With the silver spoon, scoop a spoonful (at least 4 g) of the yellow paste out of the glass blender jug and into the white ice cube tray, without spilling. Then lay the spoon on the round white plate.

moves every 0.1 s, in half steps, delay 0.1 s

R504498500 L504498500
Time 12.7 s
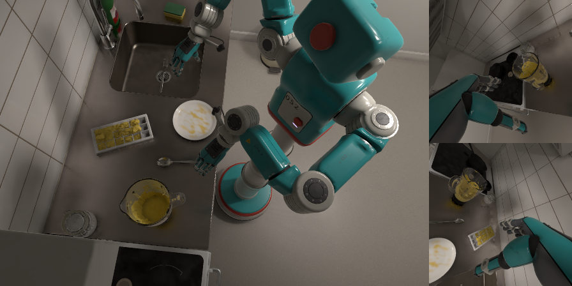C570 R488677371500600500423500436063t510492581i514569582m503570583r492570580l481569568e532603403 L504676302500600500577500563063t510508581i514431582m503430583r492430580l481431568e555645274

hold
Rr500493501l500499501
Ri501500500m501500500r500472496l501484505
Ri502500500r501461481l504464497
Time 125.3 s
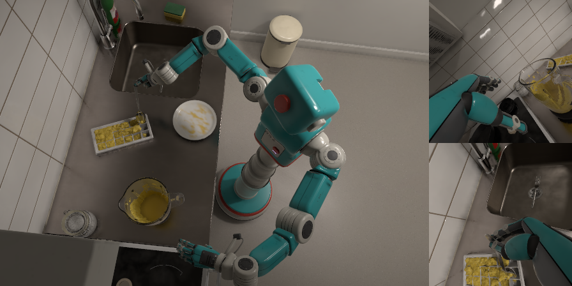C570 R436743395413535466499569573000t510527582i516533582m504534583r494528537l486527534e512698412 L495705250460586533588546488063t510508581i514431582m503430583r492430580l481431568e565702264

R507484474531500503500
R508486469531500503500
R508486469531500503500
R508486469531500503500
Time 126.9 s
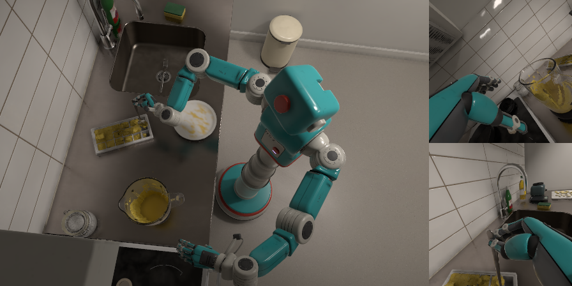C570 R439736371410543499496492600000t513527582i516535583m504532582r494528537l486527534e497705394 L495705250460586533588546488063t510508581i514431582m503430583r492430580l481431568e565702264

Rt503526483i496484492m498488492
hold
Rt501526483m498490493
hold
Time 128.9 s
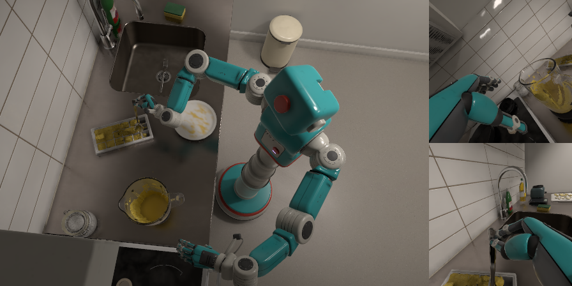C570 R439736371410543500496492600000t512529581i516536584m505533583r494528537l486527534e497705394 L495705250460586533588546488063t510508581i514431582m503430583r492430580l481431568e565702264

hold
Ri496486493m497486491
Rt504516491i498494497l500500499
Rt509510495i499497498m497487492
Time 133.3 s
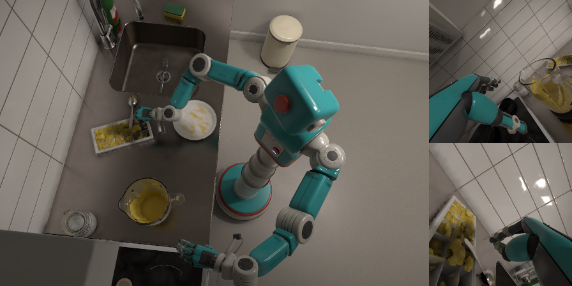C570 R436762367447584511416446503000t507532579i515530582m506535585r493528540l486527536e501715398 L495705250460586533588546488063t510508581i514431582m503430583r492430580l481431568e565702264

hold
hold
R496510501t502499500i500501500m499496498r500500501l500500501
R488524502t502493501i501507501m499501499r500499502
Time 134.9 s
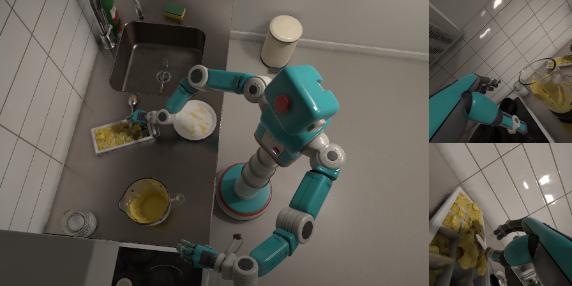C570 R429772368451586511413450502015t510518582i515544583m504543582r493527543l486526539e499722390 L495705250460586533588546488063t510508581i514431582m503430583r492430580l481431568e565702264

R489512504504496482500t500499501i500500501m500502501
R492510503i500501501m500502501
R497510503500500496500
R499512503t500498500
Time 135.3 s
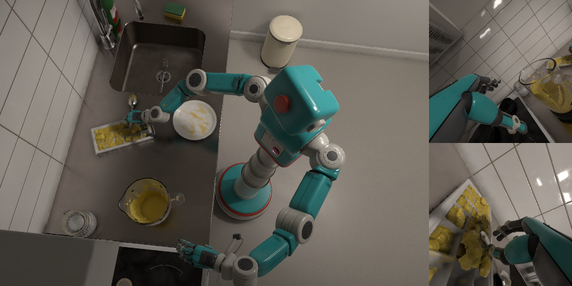C570 R426776369460591512408460499015t510519582i515544583m504544583r493527543l486526539e498723386 L495705250460586533588546488063t510508581i514431582m503430583r492430580l481431568e565702264

R499510503
R502506499
hold
hold
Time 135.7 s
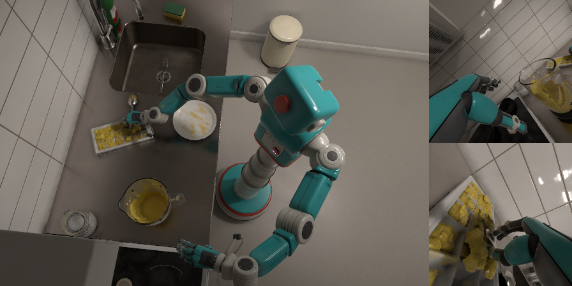C570 R425778369461591512408461500017t510518582i515544583m504544583r493527543l486526539e498725383 L495705250460586533588546488063t510508581i514431582m503430583r492430580l481431568e565702264

hold
hold
hold
R507496502
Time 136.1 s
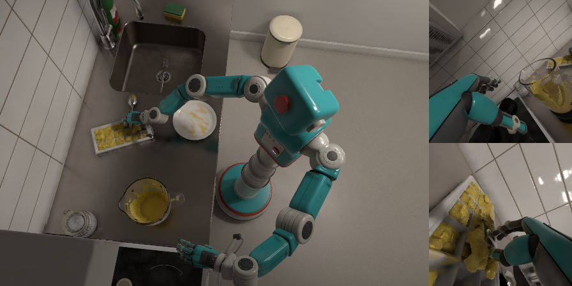C570 R425778369461591512408461500017t510518582i515544583m504544583r493527543l486526539e498725383 L495705250460586533588546488063t510508581i514431582m503430583r492430580l481431568e565702264

hold
hold
hold
hold
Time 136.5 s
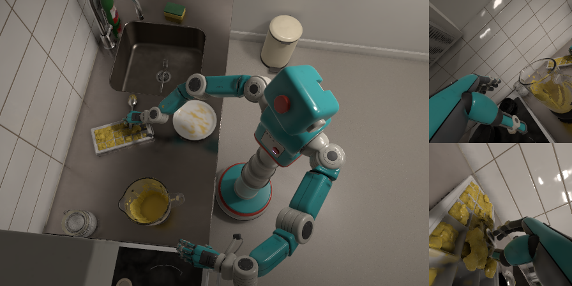C570 R426778369461591512408461500017t510518582i515544583m504544583r493527543l486526539e498724384 L495705250460586533588546488063t510508581i514431582m503430583r492430580l481431568e565702264

hold
hold
R506496500t500505500i500493500m500495500
R506496500502500499500
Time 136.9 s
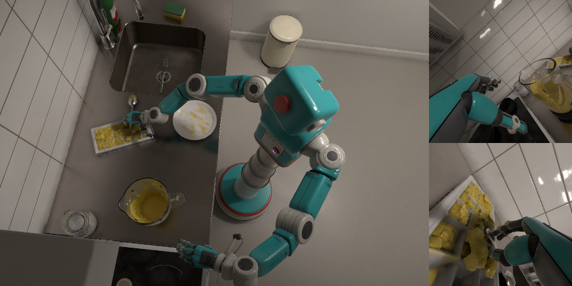C570 R426778369461591512408461500016t510518582i515544583m504544583r493527543l486526539e498724384 L495705250460586533588546488063t510508581i514431582m503430583r492430580l481431568e565702264

Rt500505500i500493499m500495500
Rt500499500i500495499m500495500
Rt500499500i500499500m500495500
Rm500495500
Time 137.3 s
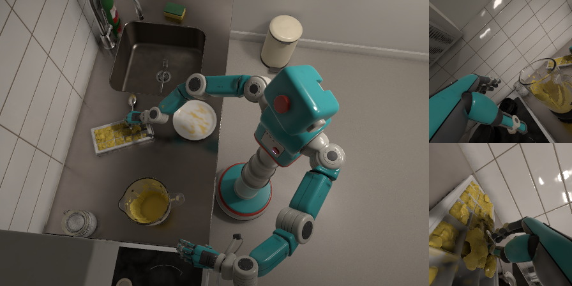C570 R426778369461591513408461499006t510521582i516536583m504537583r493527543l486526539e498724384 L495705250460586533588546488063t510508581i514431582m503430583r492430580l481431568e565702264

Rt500507499i500497499m500498499
Rt501517494i498491496m499494496r500500499l500500499
Rt503525488i497487494m499490493r500500498l500500498
Rt503522488i497488494m499490493
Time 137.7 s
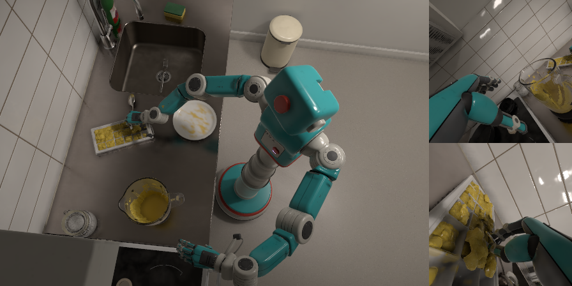C570 R426778369461591513408461499000t510525582i515534582m504534582r493527543l486526539e498724384 L495705250460586533588546488063t510508581i514431582m503430583r492430580l481431568e565702264

Rm500489493r500500498l501500498
Rr500500498
Rl500500498
Rr500500498
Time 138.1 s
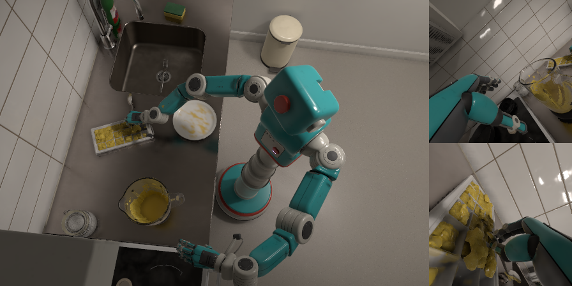C570 R426778369461591513408461499000t510526581i516533582m503533581r493526541l486526536e498724384 L495705250460586533588546488063t510508581i514431582m503430583r492430580l481431568e565702264

hold
hold
R510486503492494496500
R515476507486490490500
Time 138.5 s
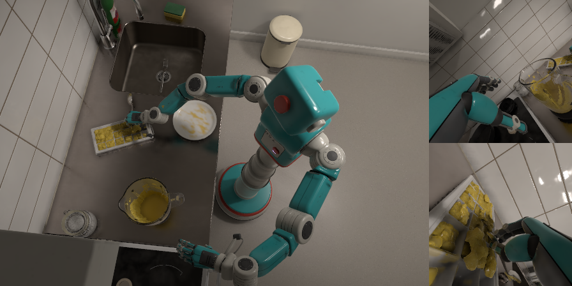C570 R426778369461591513408461499000t510526581i516533582m503533581r493526539l486526535e498724384 L495705250460586533588546488063t510508581i514431582m503430583r492430580l481431568e565702264

R521474511486484486500
R524480512491476486500
R528484511493472486500
R529488510494472485500
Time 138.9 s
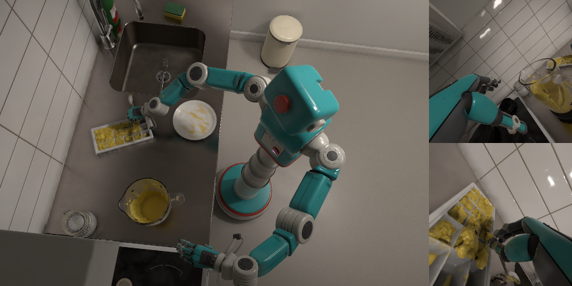C570 R429773371470595499405470489000t510526581i516533582m503533581r493526539l486526535e500717394 L495705250460586533588546488063t510508581i514431582m503430583r492430580l481431568e565702264

R530490512500472487500
R530494512500472489500
R528496513501474491500
R525498510504476492500
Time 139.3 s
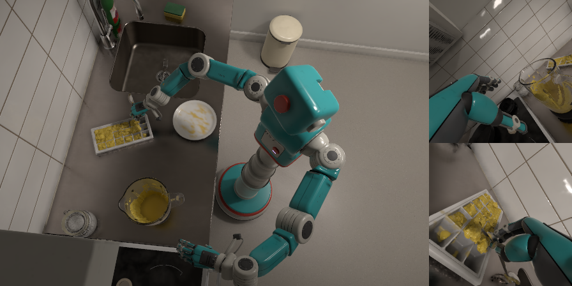C570 R435772374480598493407479469000t510526581i516533582m503533581r493526539l486526535e500710398 L495705250460586533588546488063t510508581i514431582m503430583r492430580l481431568e565702264

R523498511504478494500
R523494515504478494500
R527496516505476490500i496488494r500501499l500501499
R529498515507474489500
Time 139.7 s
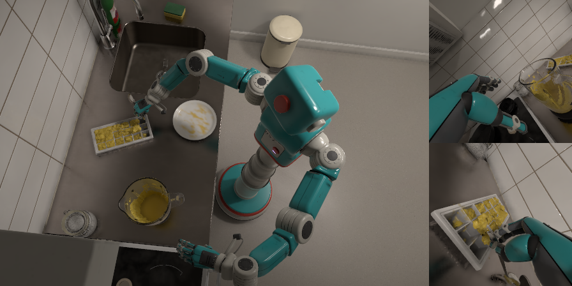C570 R439771376486599492413483453000t510526581i516533582m503533581r493526539l486526535e499705397 L495705250460586533588546488063t510508581i514431582m503430583r492430580l481431568e565702264

R530500517507472491500
R530498517509472490500
R528498517509472490500
R528498517510470492500
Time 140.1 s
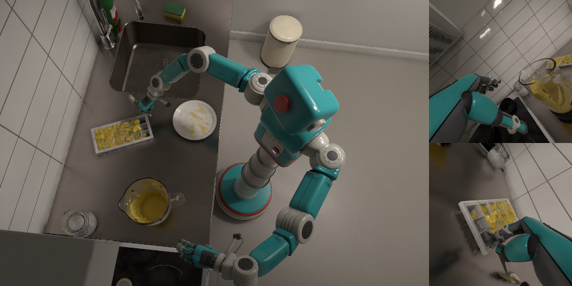C570 R444771379494600495422492438000t510526581i516533582m503533581r493527538l486527534e500705399 L495705250460586533588546488063t510508581i514431582m503430583r492430580l481431568e565702264

R530496517510470492500
R530496517510472492500
R530498517512472491500
R534498511512472493500
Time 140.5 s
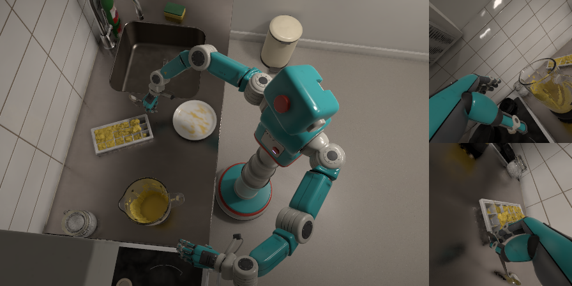C570 R449771383501600501437501422000t510526581i516533582m503533581r493527538l486527534e501704401 L495705250460586533588546488063t510508581i514431582m503430583r492430580l481431568e565702264

R538498505515472494500
R542498504517474494500
R544498503517474494500
R547498500518476491500
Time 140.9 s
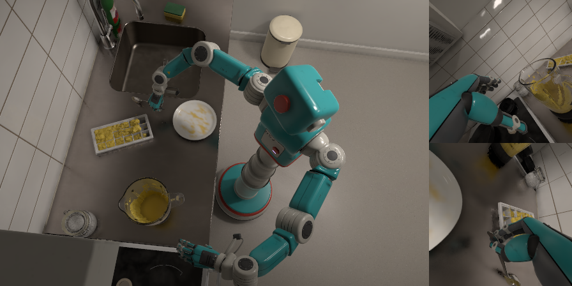C570 R457772385505599514456515411000t510526581i516533582m503533581r493527538l486527534e505704405 L495705250460586533588546488063t510508581i514431582m503430583r492430580l481431568e565702264

R549498495520480490500t502520489i496487493r500501499l500501500
R551498488520484490500
R552498485522488490500
R551496481522492490500e505498507
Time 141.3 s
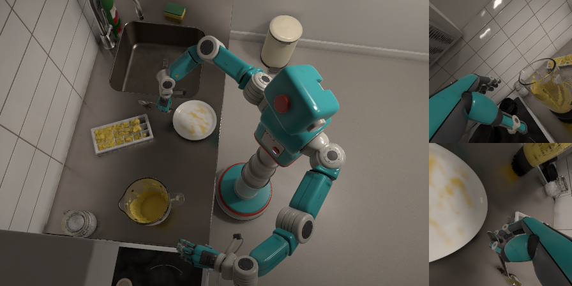C570 R467772384509595529471530409000t509526581i515532582m503533581r493528537l485527534e509705409 L495705250460586533588546488063t510508581i514431582m503430583r492430580l481431568e565702264

R549496477520494490500e498494501
R548496474518496491500e494492496
R547496472516496492500
R546494474515494490500
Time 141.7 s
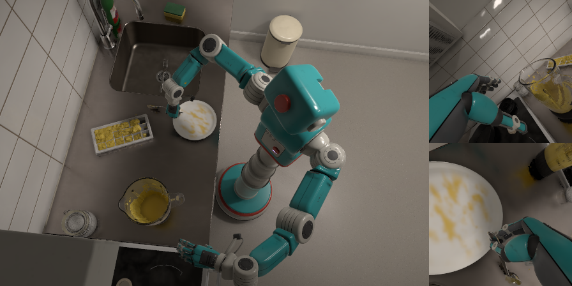C570 R477771379514589543477545414000t509526581i515532582m503533581r493528537l485528534e509705410 L495705250460586533588546488063t510508581i514431582m503430583r492430580l481431568e565702264

R547496478515490490500
R542496482514490491500
R534496487510492492500
R521498492505496496500
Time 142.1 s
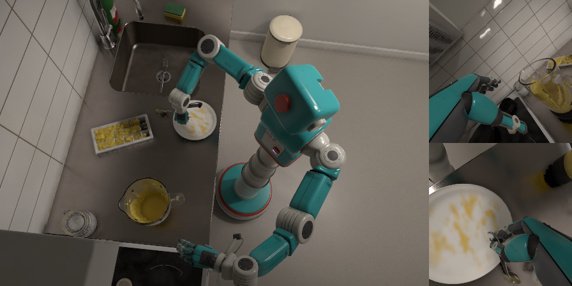C570 R485771375517583553486555418000t509526581i515532582m503533581r493528537l485528534e507704408 L495705250460586533588546488063t510508581i514431582m503430583r492430580l481431568e565702264

hold
hold
hold
hold
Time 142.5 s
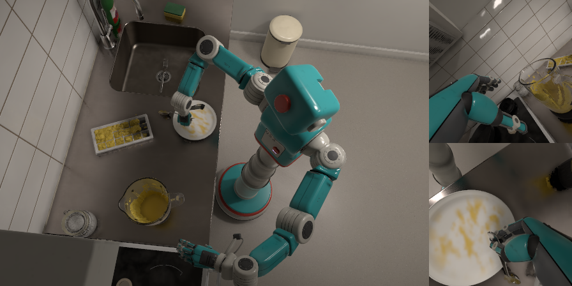C570 R487771374517582554487556418000t509526581i515532582m503533581r493528537l485528534e507704408 L495705250460586533588546488063t510508581i514431582m503430583r492430580l481431568e565702264

hold
R502498499
hold
Rt503520489i496487492m500489493
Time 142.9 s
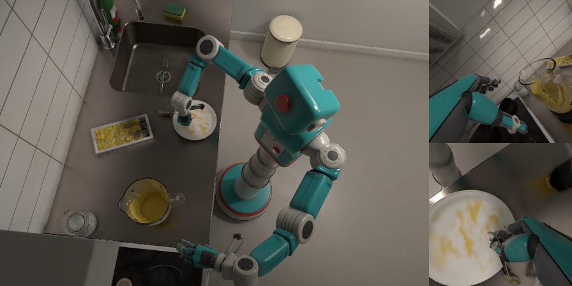C570 R486771374517582554487556418000t509526581i515532582m503533581r493528537l485528534e507704407 L495705250460586533588546488063t510508581i514431582m503430583r492430580l481431568e565702264

hold
hold
R508500510499490503500
R512502521497480503500
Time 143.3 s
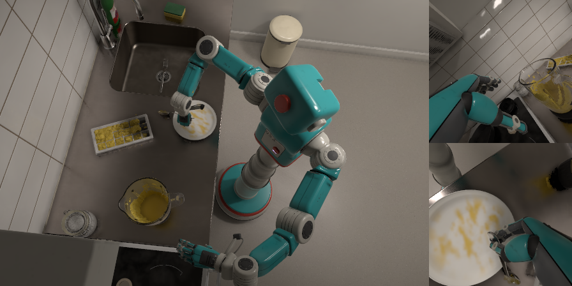C570 R486771374516582554488556418000t509526581i515532582m504533581r493528537l485528534e507704408 L495705250460586533588546488063t510508581i514431582m503430583r492430580l481431568e565702264

R516504526498474505500m499490494
R515504529498472507500
R515504529498472507500e517498517
R513504529498474507500e516492513
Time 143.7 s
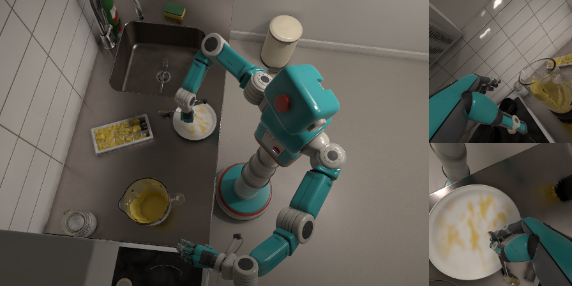C570 R488772380502584554501554416000t509526581i515532582m505533582r493528537l485528534e513705413 L495705250460586533588546488063t510508581i514431582m503430583r492430580l481431568e565702264

R510506528498474507500e516492513
R507506530500472506500e512494510
R505506530500472506500
R505506530500472506500
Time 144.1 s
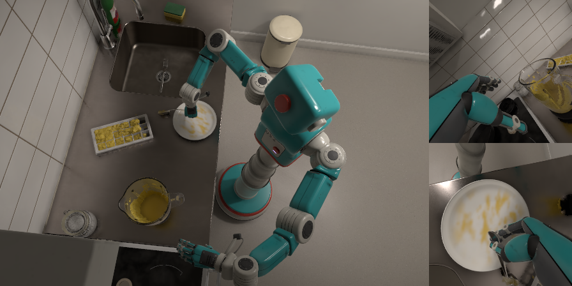C570 R490774386488584553516554418000t509526581i515532582m505533582r493528537l485528534e517704416 L495705250460586533588546488063t510508581i514431582m503430583r492430580l481431568e565702264

R505506530500474506500
R503506531500474506500
R500506530503472508500
R500506528503472508500
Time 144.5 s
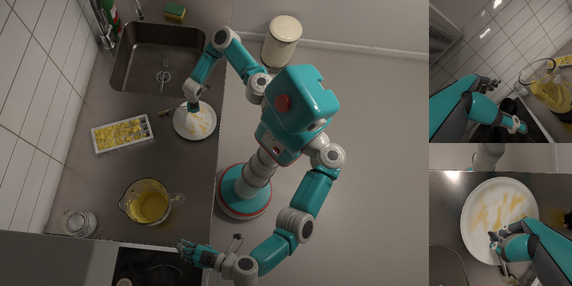C570 R489775393473583549530556422000t509526581i515532582m505533582r493528537l485528534e521703418 L495705250460586533588546488063t510508581i514431582m503430583r492430580l481431568e565702264

R497504527505474507500t504520490
R493504526505474507500
R493504526505474507500
R493504526507474506500
